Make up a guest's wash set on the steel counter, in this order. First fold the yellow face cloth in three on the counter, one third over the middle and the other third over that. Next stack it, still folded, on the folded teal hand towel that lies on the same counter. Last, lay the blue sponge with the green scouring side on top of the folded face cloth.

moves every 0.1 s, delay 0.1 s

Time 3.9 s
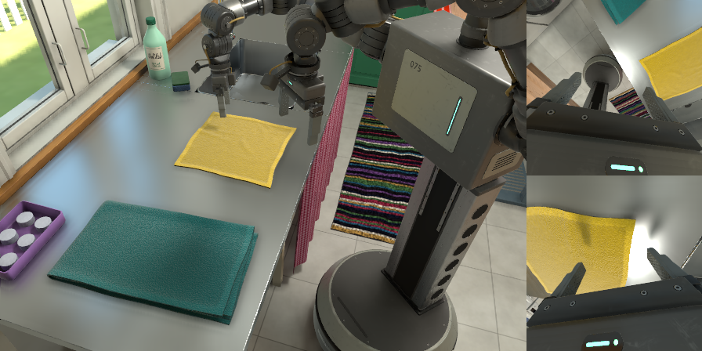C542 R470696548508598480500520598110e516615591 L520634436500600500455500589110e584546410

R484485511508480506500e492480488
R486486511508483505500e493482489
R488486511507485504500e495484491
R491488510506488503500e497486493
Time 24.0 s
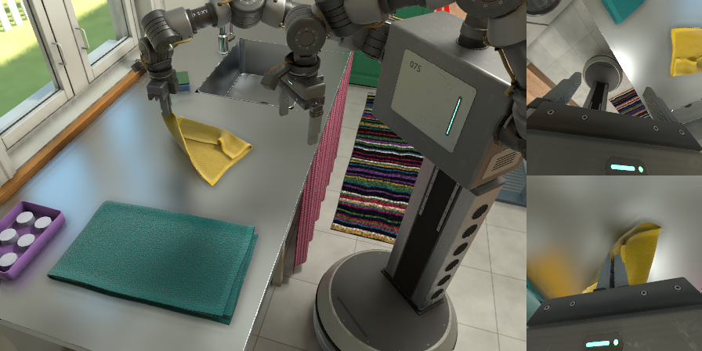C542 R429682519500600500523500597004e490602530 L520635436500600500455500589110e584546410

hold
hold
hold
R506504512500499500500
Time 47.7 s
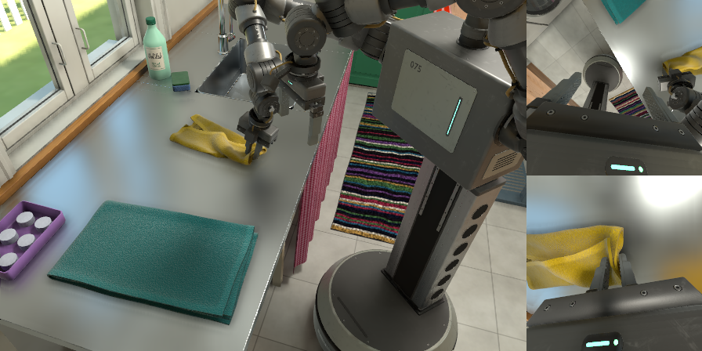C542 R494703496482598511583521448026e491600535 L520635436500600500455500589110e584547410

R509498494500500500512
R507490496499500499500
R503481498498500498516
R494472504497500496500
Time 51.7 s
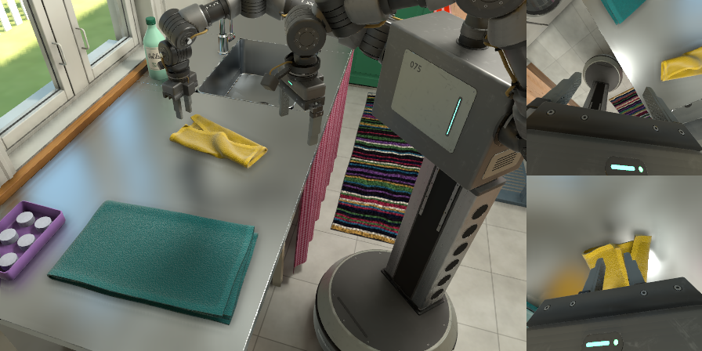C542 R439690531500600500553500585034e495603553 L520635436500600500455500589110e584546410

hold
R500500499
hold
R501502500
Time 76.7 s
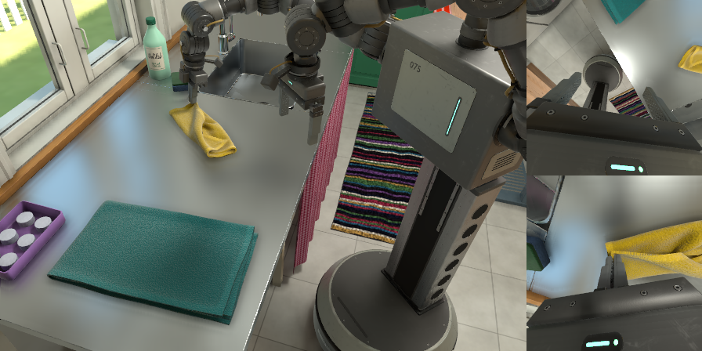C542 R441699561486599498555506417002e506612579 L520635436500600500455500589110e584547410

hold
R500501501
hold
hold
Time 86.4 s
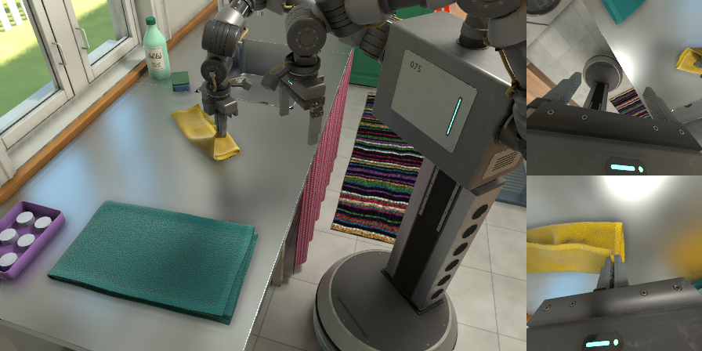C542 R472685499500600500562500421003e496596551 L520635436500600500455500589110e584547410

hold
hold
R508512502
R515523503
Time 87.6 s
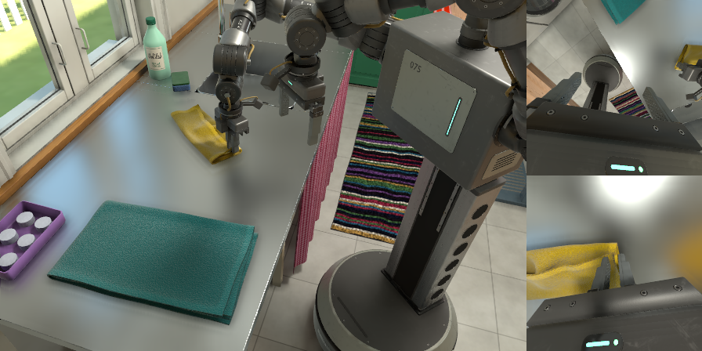C542 R479702501500600500561500421023e494606553 L520635436500600500455500589110e584547410

hold
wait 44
R501499499
R505493492
R507485486502501501507e498486486
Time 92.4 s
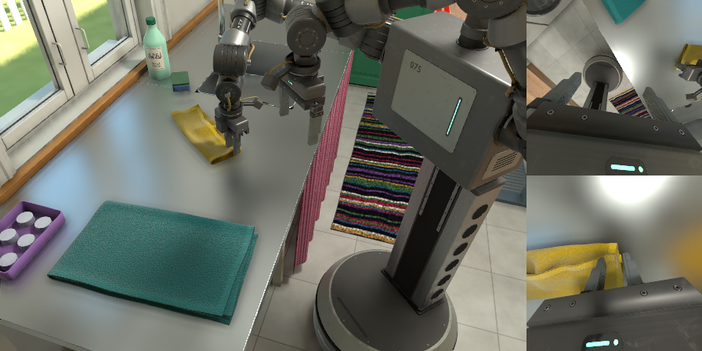C542 R479701501500600500561500421030e494606553 L520635436500600500455500589110e584547410

R498474487504503503500
R486468495506505504520
R477472504505505504500
R475482509504504503500
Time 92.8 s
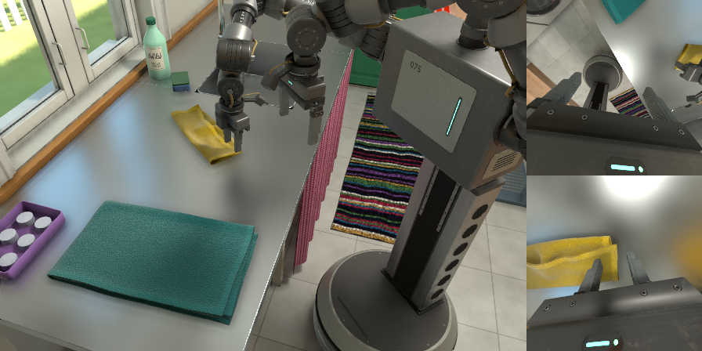C542 R477692497496600505557507418054e494598547 L520635435500600500455500589110e584547410

R482492509
R491497504
hold
hold
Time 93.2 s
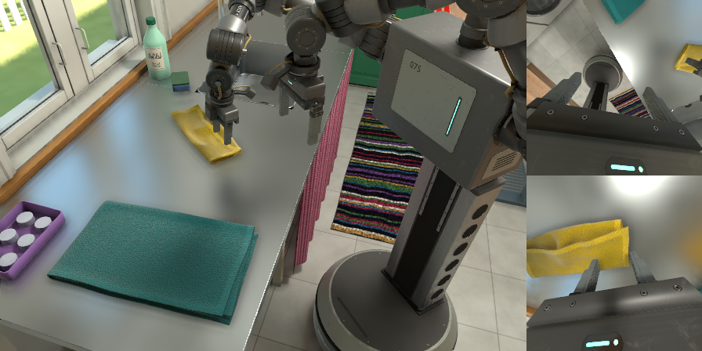C542 R471689499495600508555509417054e494597547 L520635436500600500455500589110e584547410

hold
hold
R501516500 L510500486
R502531499500501500500 L521500470
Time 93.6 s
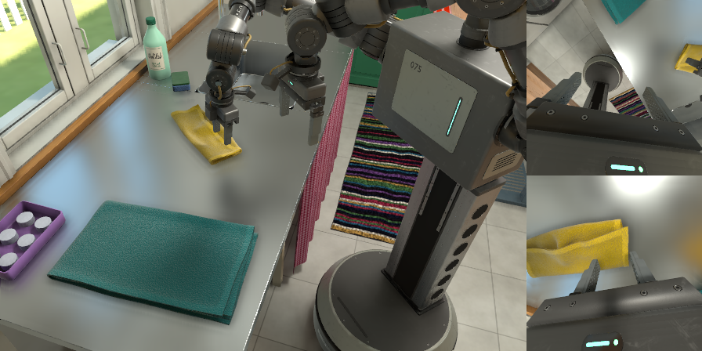C542 R472689499494600508555510417054e494598547 L520635436500600500455500589110e585546409

R502537499e494518493 L531499455
R502530497e495515493 L535500450
R501523498500501500500 L536500450e527489455
R501520500 L537500451e524496446
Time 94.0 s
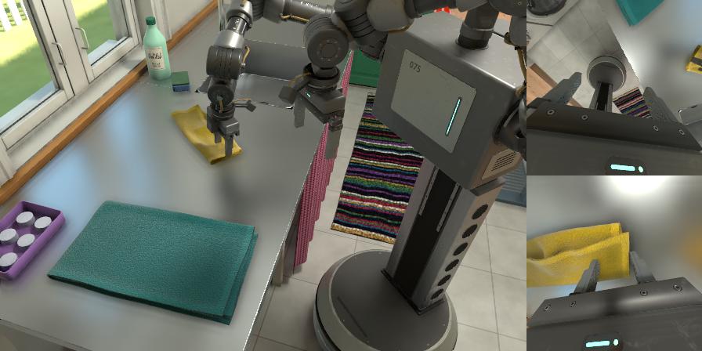C542 R472701499495600508554510417054e492605544 L531635419500600500455500589110e595540395

R500513501 L535499452e524502441
R500506500500500500490 L534499452e525504444
R500502500500500500490 L530500457e522508450
R500499501500500500460 L524501465e519508462
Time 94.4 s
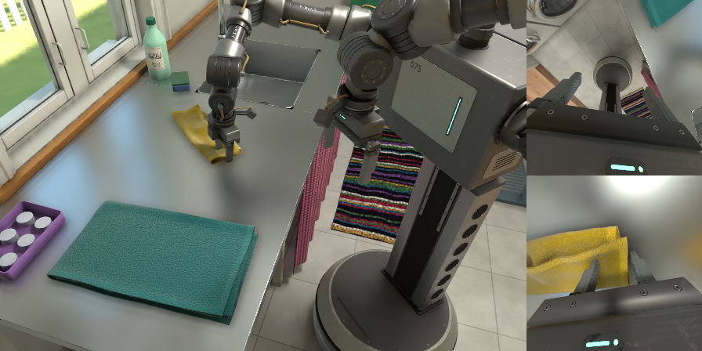C542 R472705499495600508553510416054e491606543 L543634404500600500455499589110e602541378

R498484504500500500490 L513500481e511505479
R496466507499499500490 L505500492e505501493
R493448510499500500492 L500499500
R493441513500500500490
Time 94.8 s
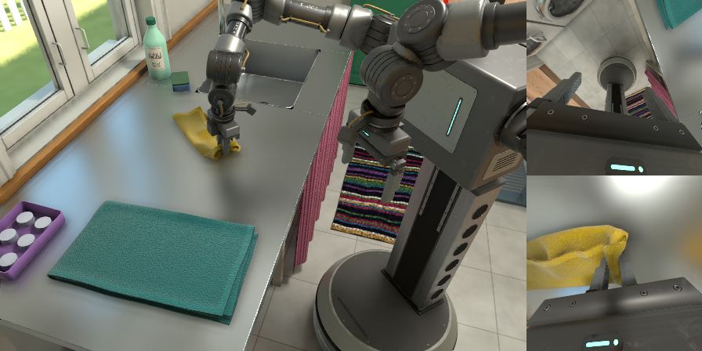C542 R471700500494599509554511416026e492603545 L549635394500600500455500589110e607543368

R491438515502499502494e516458511
R488440517503497504495e518456509
R484440520504496507495e521454507
R483442522505495508500e522458506
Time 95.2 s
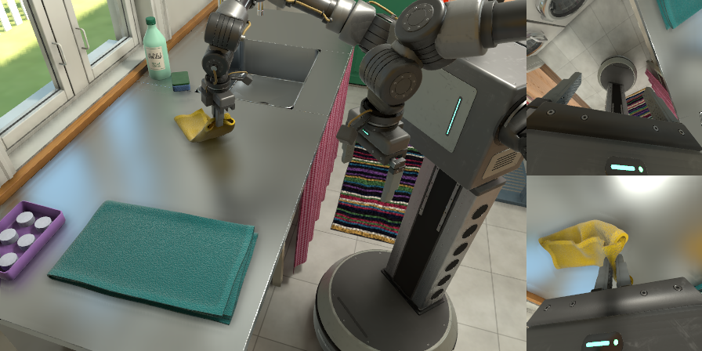C542 R467674506491599510555513418008e500585551 L550635394500600500455500589110e607543368

R480442520506495509500e521460500
R477441514506494509500e521459492
R473441504507493512500e519461482
R470444494509492514500e516465475
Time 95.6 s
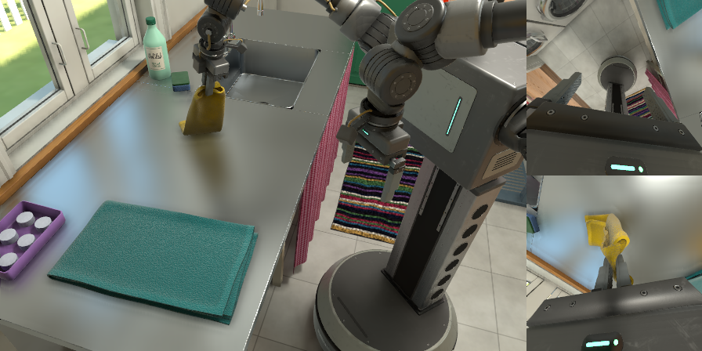C542 R459652513479597515559525423008e508569550 L549634395500600500455500589110e607543368

R467448483509492516500e511472466
R465451474509491516500
R464457465509491516500
R465463458509491516500
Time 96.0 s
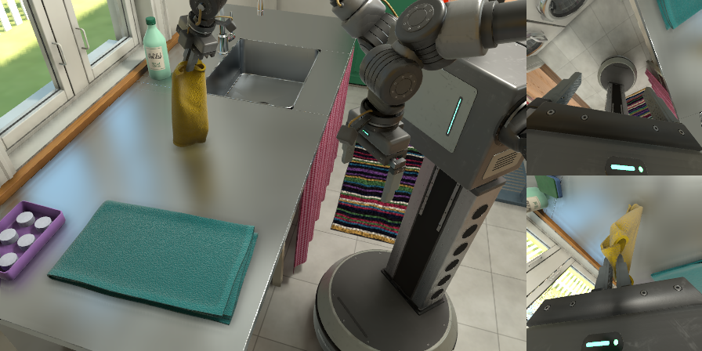C542 R449635508461590521560542432008e511562541 L550635394500600500455500589110e607543368

R466473452509491517500
R469480447509490517500
R471489443508490517500
R474494441507491516500
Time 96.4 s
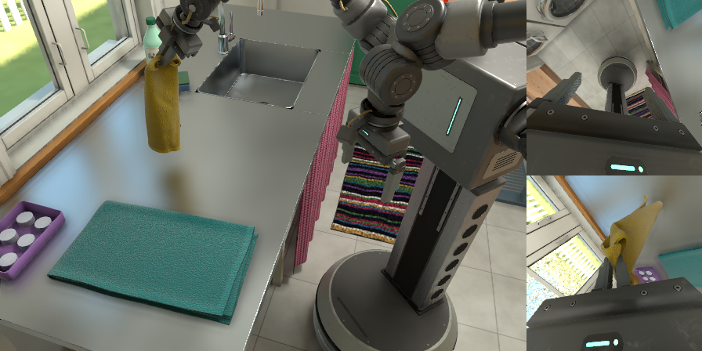C542 R436624491441577525556561445008e511559521 L550635394500600500455500589110e607543368

R475499440507491516500
R476500439508491516500
R476501439508491516500e497528446
R476501439507491516500e496534450
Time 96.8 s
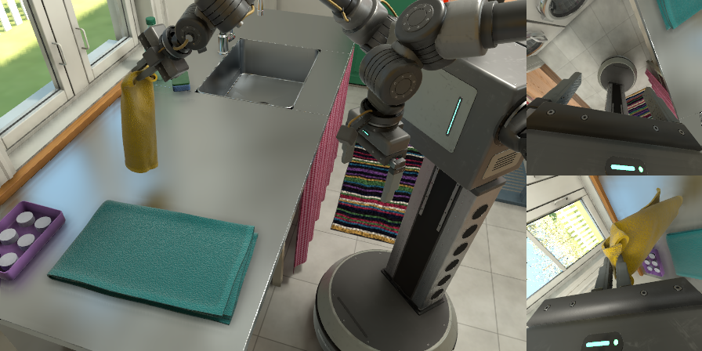C542 R426622469425561524548576457008e511565500 L549635394500600500455500589110e607543368

R476502440506492515500e496540452
R476502440506492515500e498545451
R476502440506492514500e501550451
R476503442506492514500e504555452
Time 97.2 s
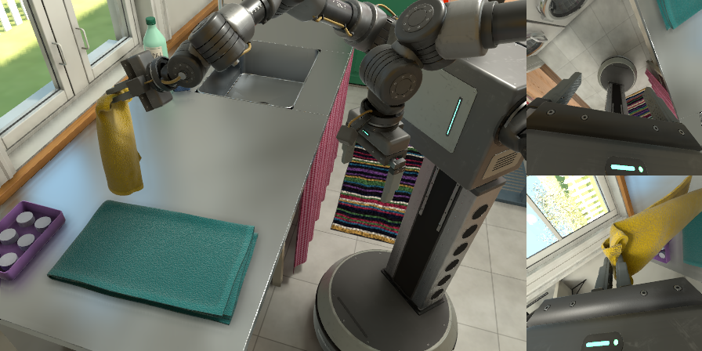C542 R417622446413544520537588469008e510579481 L549634394500600500455500589110e607543368

R481502454505494511500e507549460
R486502466503496509500e509541469
R489500475502497507500e510536475
R491500476502496507500e513536474
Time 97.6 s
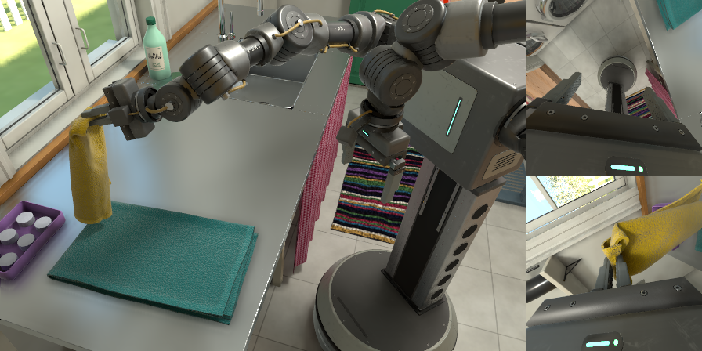C542 R410623427406530515526594477008e513597465 L549635394500600500455500589110e607543368

R491500475502496506500e514533477
R490501473503496507500e507525487
R489502476503497507500e497518500
R489501479503497506500e489516508
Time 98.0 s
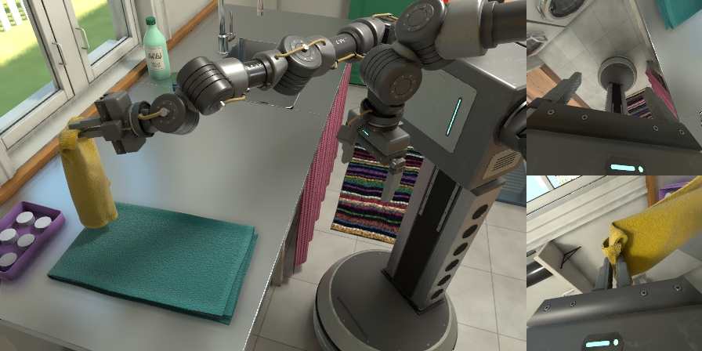C542 R407623417403523511520596481008e517609456 L550635394500600500455500589110e607543368

R492500488501499504500e488514509
Re493508506
R499498498
hold
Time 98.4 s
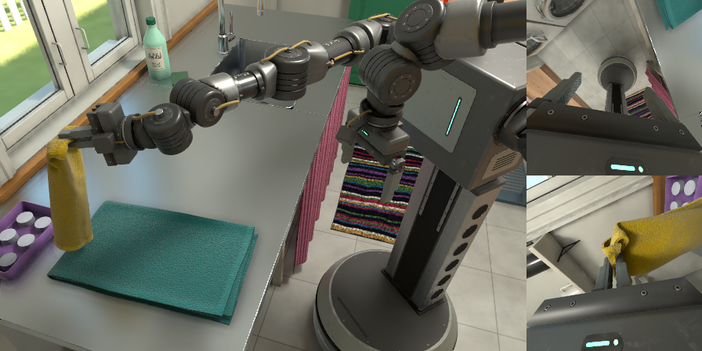C542 R404624413402518511516597483008e514614459 L549635395500600500455500589110e607543368

hold
R500499500501499501500
hold
hold
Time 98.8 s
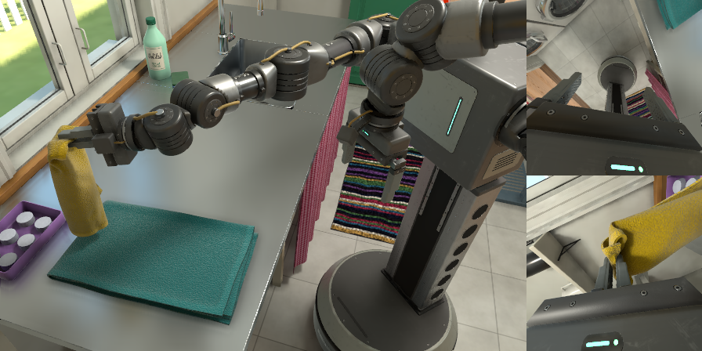C542 R404624412402517510516597483008e514614459 L550635394500600500455500589110e607543368

hold
hold
hold
hold
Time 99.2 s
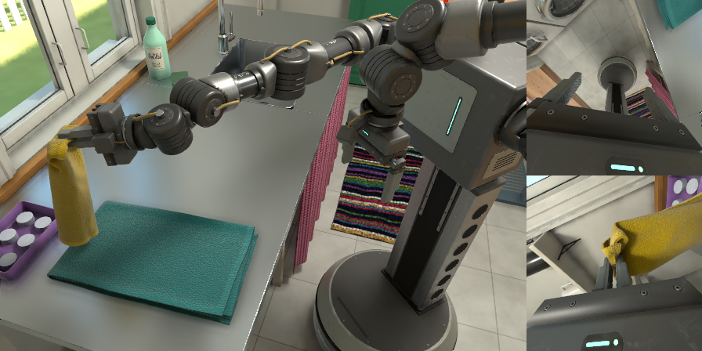C542 R404624412402517510515597484008e514613459 L550635394500600500455500589110e607543368

hold
hold
hold
hold
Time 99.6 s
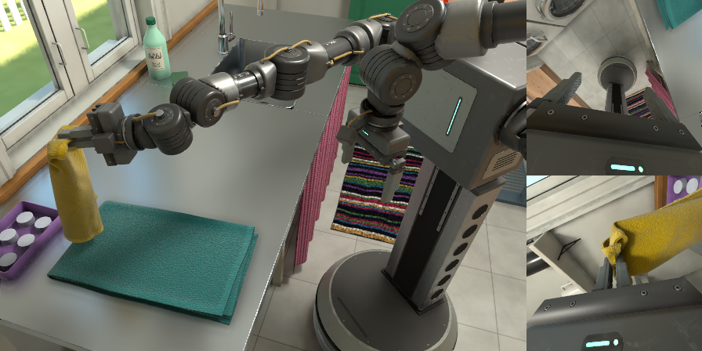C542 R404624412402517510515597484008e514613459 L549635394500600500455500589110e607543368

hold
hold
hold
hold
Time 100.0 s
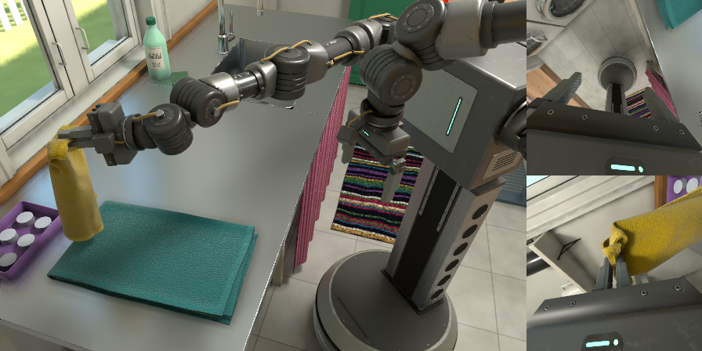C542 R404624412402517510515597484008e514613459 L549635394500600500455500589110e607543368

hold
hold
hold
hold
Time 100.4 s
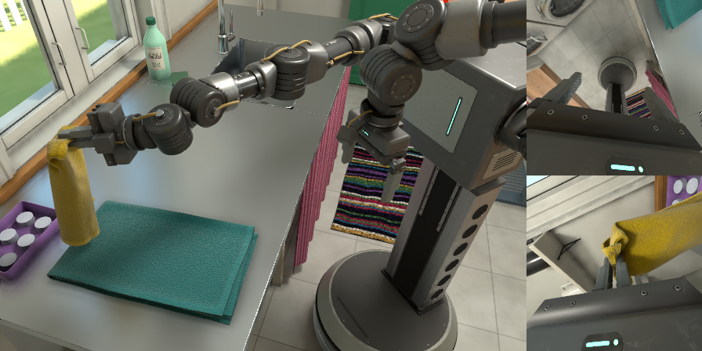C542 R404624412402517510515597484008e514613459 L549635394500600500455500589110e607543368

hold
hold
hold
hold
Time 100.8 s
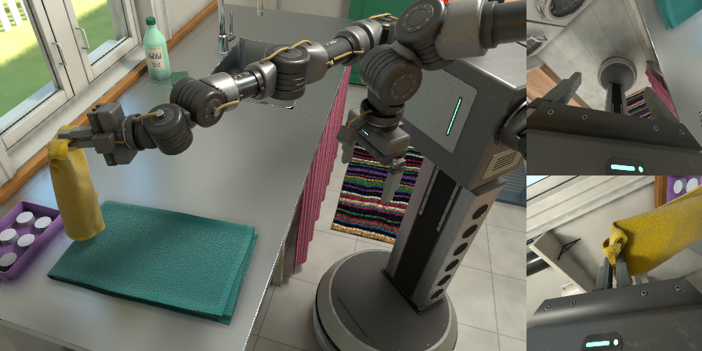C542 R404624412402517510515597484008e514613459 L549635394500600500455500589110e607543368

hold
hold
hold
hold
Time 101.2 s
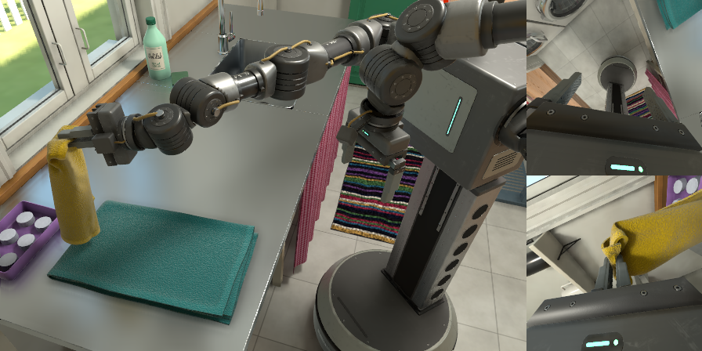C542 R404624412402517510515597484008e514613459 L549635394500600500455500589110e607543368

hold
hold
hold
hold
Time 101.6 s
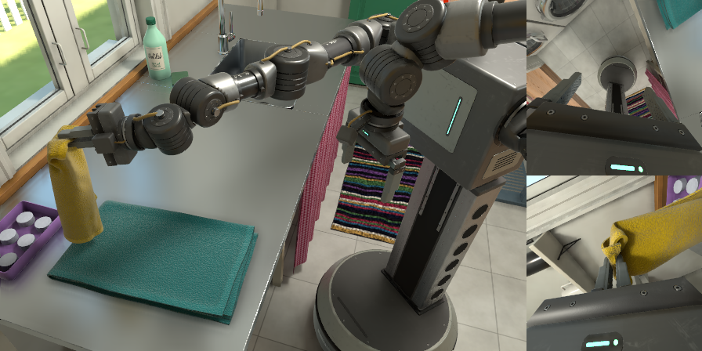C542 R404624412402517510515597484008e514613459 L549635394500600500455500589110e607543368

hold
hold
hold
hold
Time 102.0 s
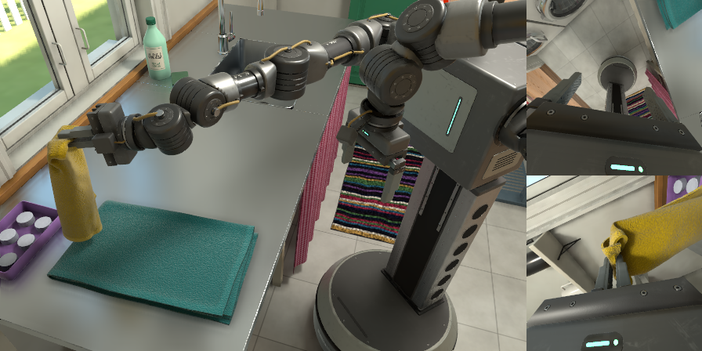C542 R404624412402517510515597484008e514613459 L549635394500600500455500589110e607543368

hold
hold
hold
hold
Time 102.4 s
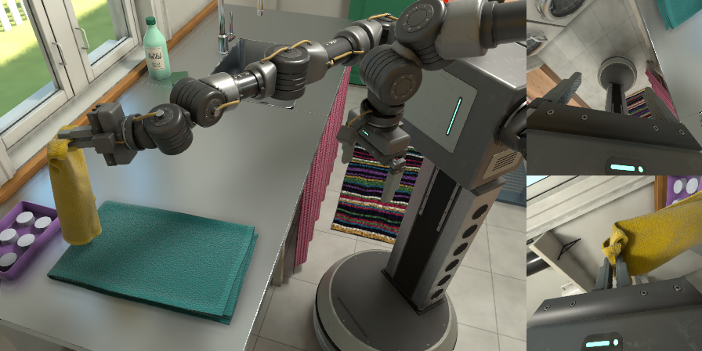C542 R404624412402517510515597484008e514613459 L549635394500600500455500589110e607543368

hold
hold
hold
hold
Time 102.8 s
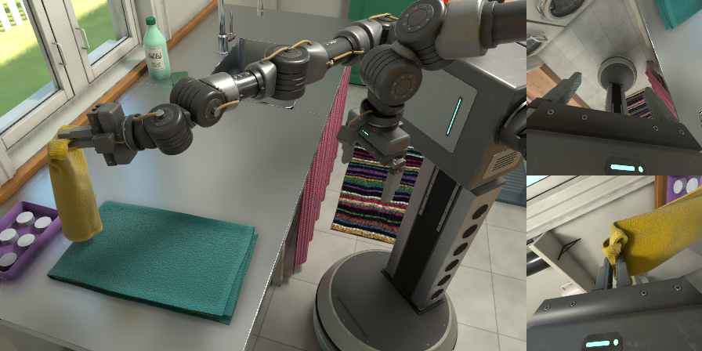C542 R404624412402517510515597484008e514613459 L549635394500600500455500589110e607543368

R501516499499500499500e492508508
R504532498499500496500e484516516
R510543497498499493500e477519526
R517540496498499491500
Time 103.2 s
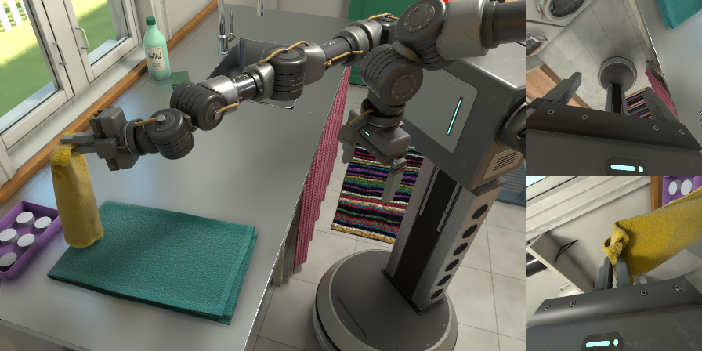C542 R405631411403520509519597483008e509618464 L550635394500600500455500589110e607543368

R526534494497498487500
R534530492496498484500
R539528490495498481500
R541530489495498481500
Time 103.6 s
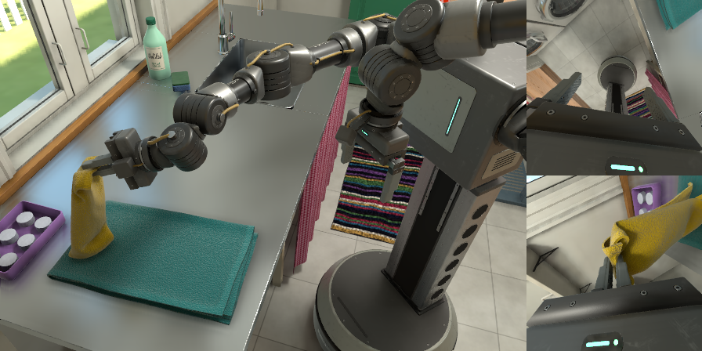C542 R415644409407537506535591479008e504622471 L549635394500600500455500589110e607543368

R538530490495497480500
R536531491495497480500
R535532491495497480500
R536533490496498480500
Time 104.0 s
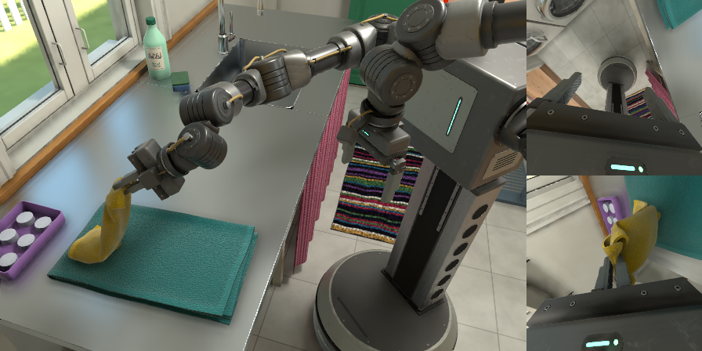C542 R427654406417556501554580475008e504626471 L549635394500600500455500589110e607543368

R536532491496498481500 L501500500
R536532490495498481500
R532531492495498481500e506508492
R529528492495497482500
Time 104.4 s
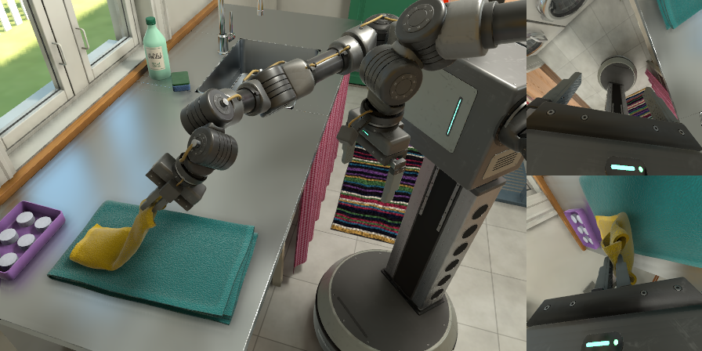C542 R442667402435576493574561473007e507633468 L550635394500600500455500589110e607543368

R527524494496498484500
R526523494496498485500
R525521494496498485500
R523521494496498485500
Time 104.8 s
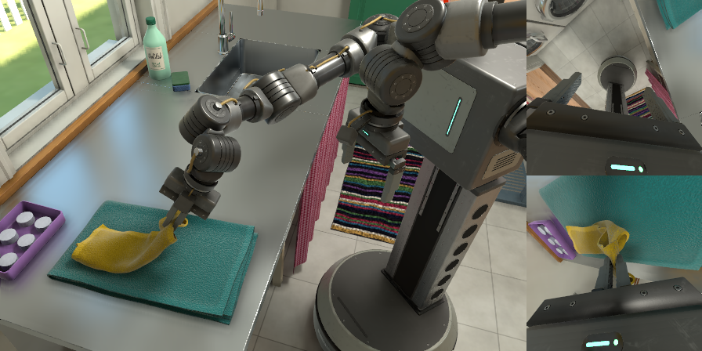C542 R451676399450586488585545472007e509635466 L550635394500600500455500589110e607543368

R522520494496498485500
R520519495496498486500
R517519496496498488500
R515519497497499491500
